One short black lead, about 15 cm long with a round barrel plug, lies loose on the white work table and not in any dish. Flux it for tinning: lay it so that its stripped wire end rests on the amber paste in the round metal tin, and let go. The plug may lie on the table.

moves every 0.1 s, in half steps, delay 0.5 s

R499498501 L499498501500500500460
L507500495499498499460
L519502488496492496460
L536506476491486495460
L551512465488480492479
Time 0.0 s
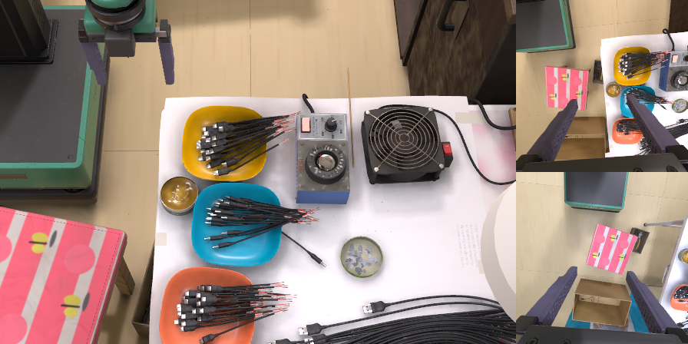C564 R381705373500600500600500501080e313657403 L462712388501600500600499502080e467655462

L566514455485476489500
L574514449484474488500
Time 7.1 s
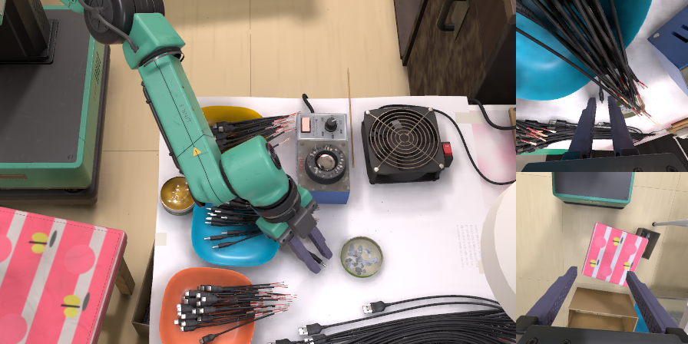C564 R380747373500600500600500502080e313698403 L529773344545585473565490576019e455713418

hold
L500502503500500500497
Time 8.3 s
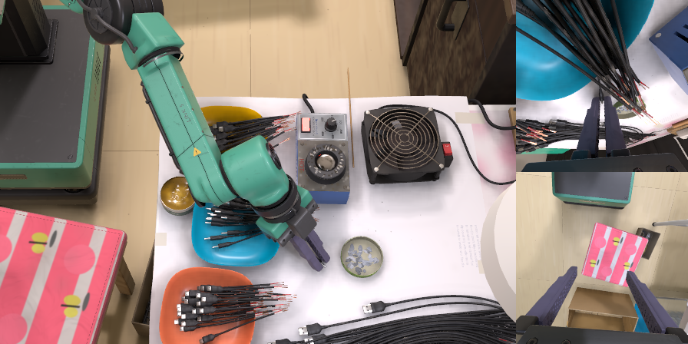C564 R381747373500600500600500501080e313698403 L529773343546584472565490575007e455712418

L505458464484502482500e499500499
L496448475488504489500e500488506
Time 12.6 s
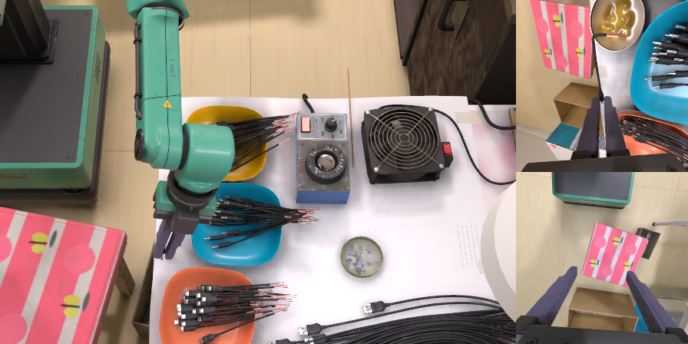C564 R381747373500600500600500501080e313698403 L468766345469591473594533502007e462704431

L499514501
L497506500
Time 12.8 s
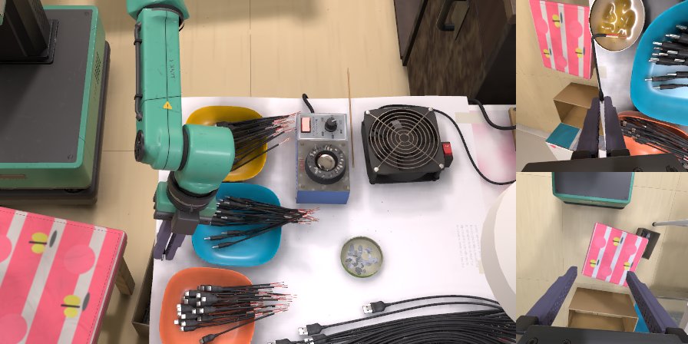C564 R381747373500600500600500501080e313698403 L468768344468591473594534503007e462704431

L499500501497500500500
hold
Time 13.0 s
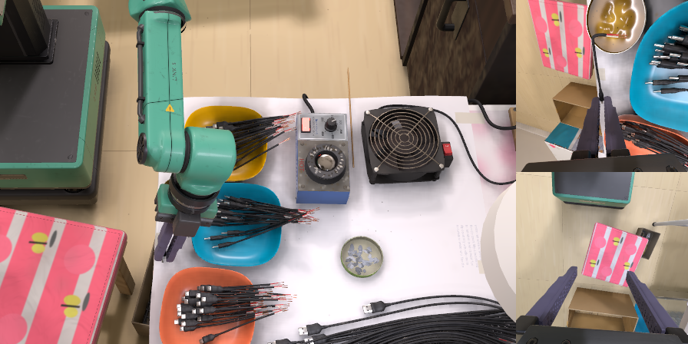C564 R381747373500600500600500501080e313698403 L468770344468591472594534503007e462705431

L497496503500500500500
hold
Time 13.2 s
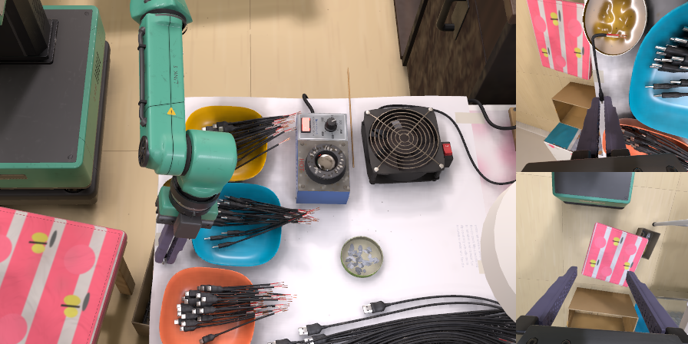C564 R381747373500600500600500501080e313698403 L468772344468591472594534503007e462706431

L499498501
hold
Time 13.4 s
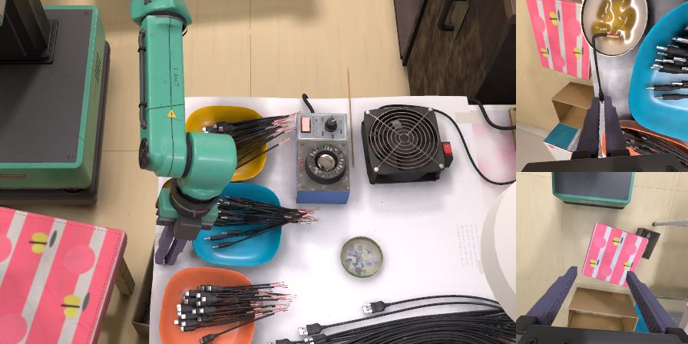C564 R381747373500600500600500501080e313698403 L468772344468590472594535503007e463706431

hold
hold
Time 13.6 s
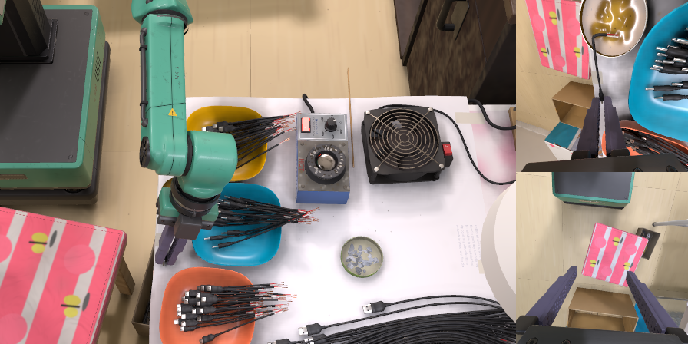C564 R381747373500600500600500501080e313698403 L467772344468590472594535503007e463706431

hold
L499496501500500500509
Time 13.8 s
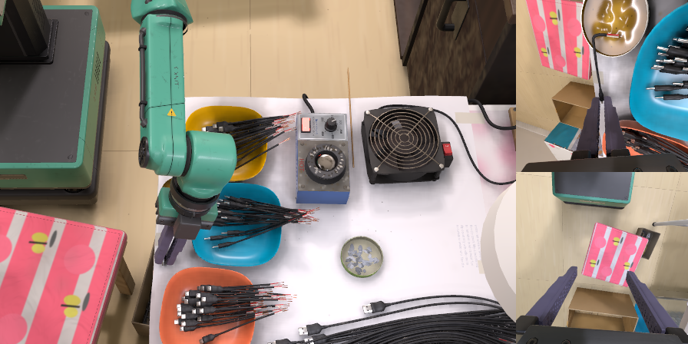C564 R381747373500600500600500501080e313698403 L467772344468590472594535503007e463706431

hold
hold
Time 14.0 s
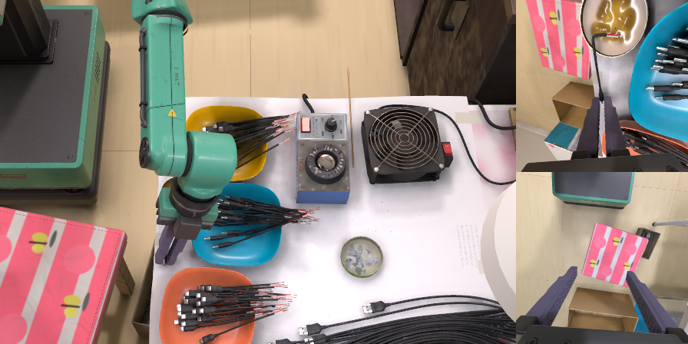C564 R381747373500600500600500501080e313698403 L468772344468590472594535503007e463706431

hold
L500492503
L505480507
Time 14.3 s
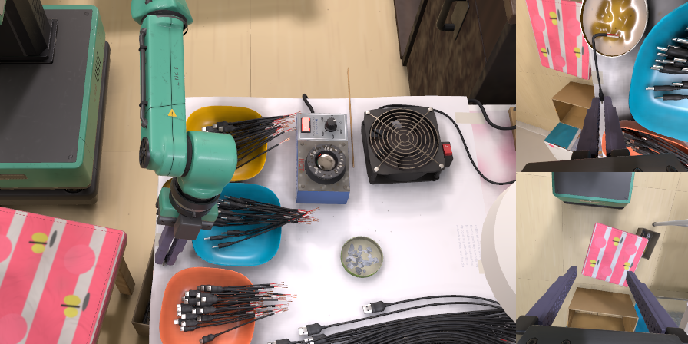C564 R381747373500600500600500501080e313698403 L468772344468590472594535503007e463706431

L508468510
L506462511
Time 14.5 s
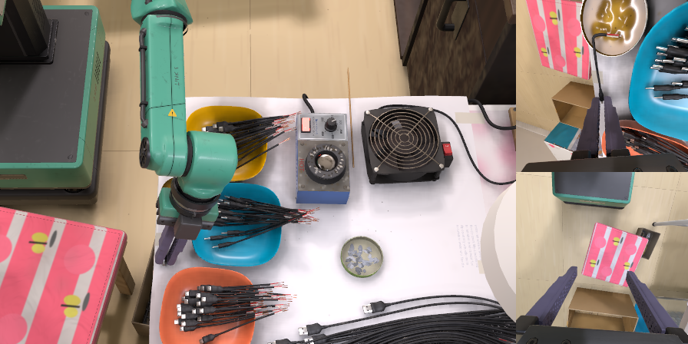C564 R381747373500600500600500501080e313698403 L468772344468590472594535503016e463706431

L508452512
L512438514
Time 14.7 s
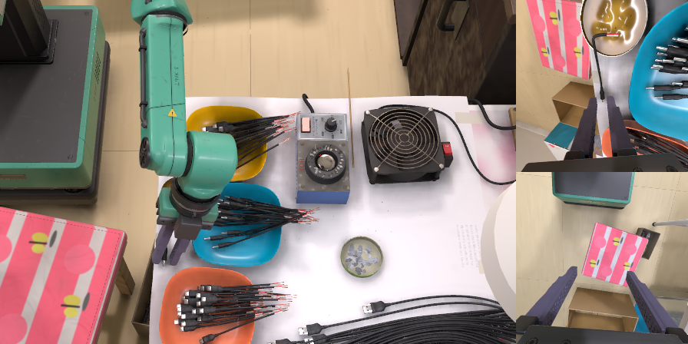C564 R381747373500600500600500501080e313698403 L468772344468590472594535503016e463706431

L512428514
L510426512
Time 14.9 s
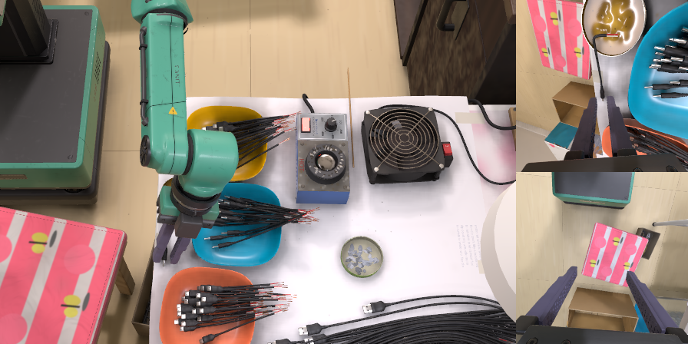C564 R381747373500600500600500501080e313698403 L468769345468590472594535503016e463705432

L509436511500500500540
L505454510500500500540
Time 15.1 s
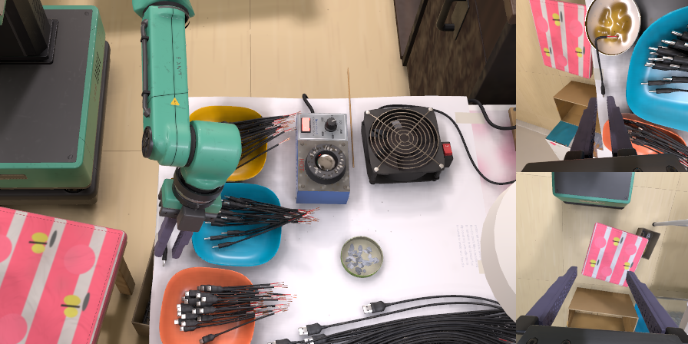C564 R381747373500600500600500501080e313698403 L469765346468590472594535503016e463704433

L503470506500500500540
L500486503500500500540
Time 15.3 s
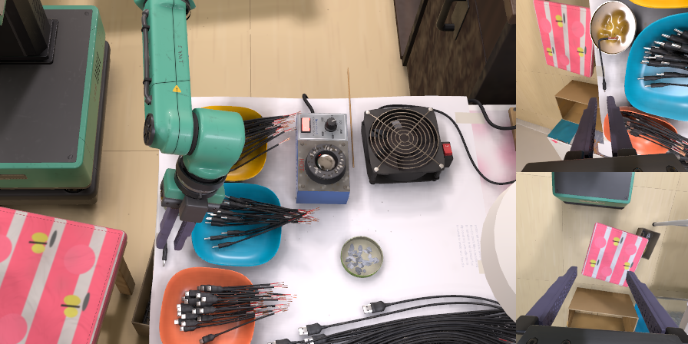C564 R381747373500600500600500501080e313698403 L471758347468590471594535503016e463702434

L497498503500500500532
hold
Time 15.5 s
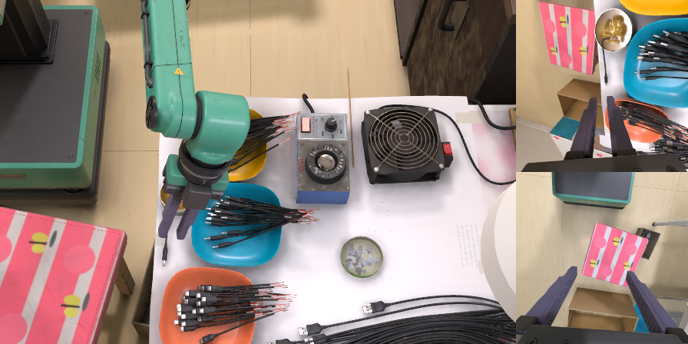C564 R381747373500600500600500501080e313698403 L472750349468590471594535503016e462700434

L499498501
hold
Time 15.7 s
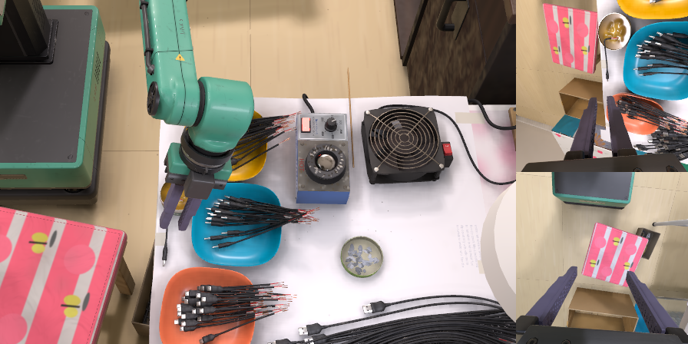C564 R381747373500600500600500501080e313698403 L473746349468590471594535503033e461699434

hold
hold
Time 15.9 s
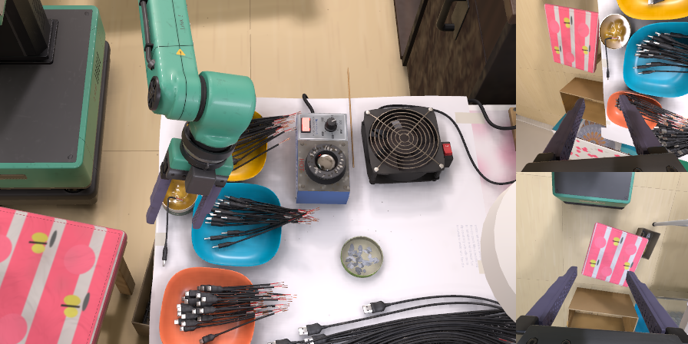C564 R381747373500600500600500501080e313698403 L473745349467590471594535503056e461699434

hold
hold
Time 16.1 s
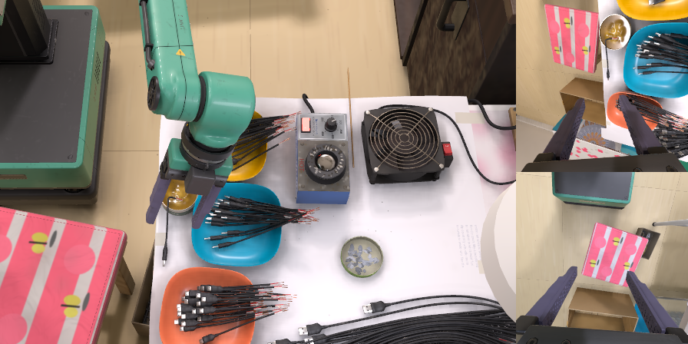C564 R381747373500600500600500501080e313698403 L473745349467590471594535503073e461699434

hold
hold
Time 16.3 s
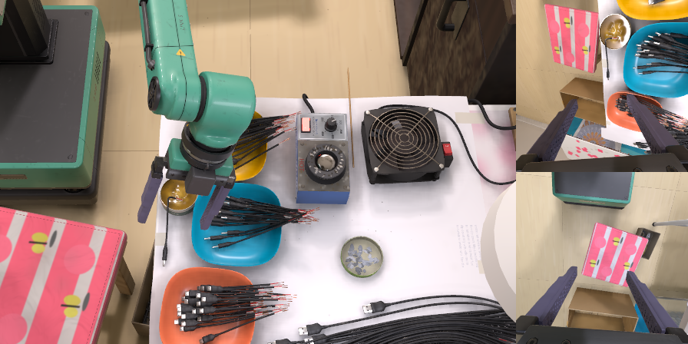C564 R381747373500600500600500501080e313698403 L473745349467590471594535503080e461699434

hold
hold
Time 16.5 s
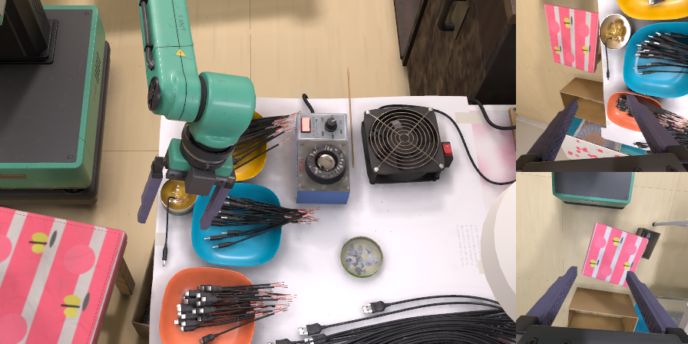C564 R381747373500600500600500501080e313698403 L473745349467590471594535503080e461699434

hold
hold
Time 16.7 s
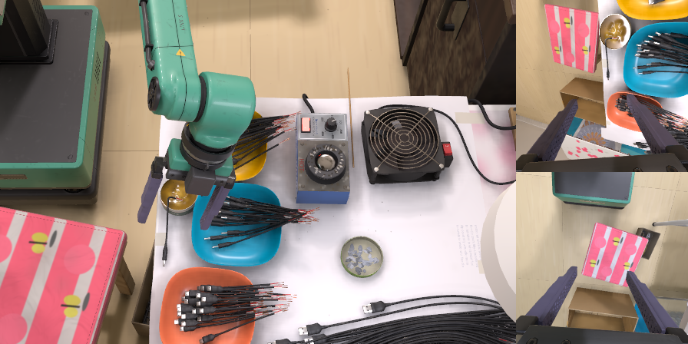C564 R381747373500600500600500501080e313698403 L473745349467590471594535503080e461699434

hold
hold
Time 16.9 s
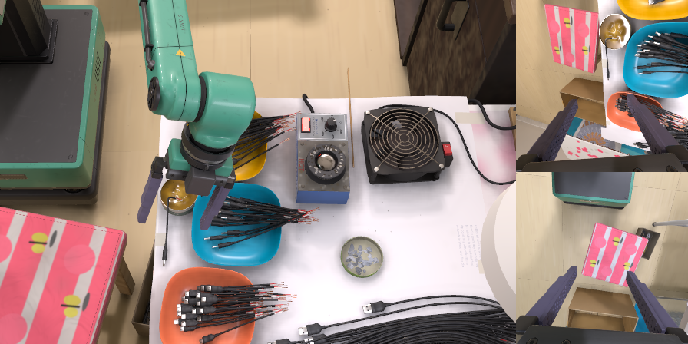C564 R381747373500600500600500501080e313698403 L473745349467590471594535503080e461699434

hold
hold
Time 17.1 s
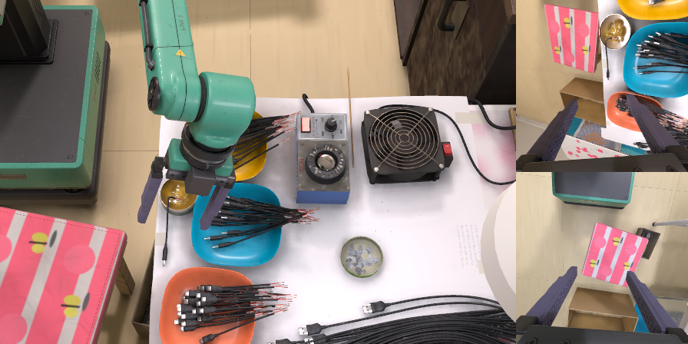C564 R381747373500600500600500501080e313698403 L473745349467590471594535503080e461699434

done
